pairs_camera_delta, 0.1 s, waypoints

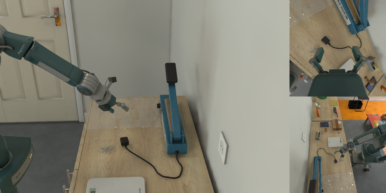R -101 61 1351, 56 53 63, 79 -12 -60, 70. Base. Camera 916, -1 -87 -49

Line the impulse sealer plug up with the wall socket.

position x=+14 y=+26 z=+13 rotation rx=-2.5 ry=-12.8 rz=+0.6
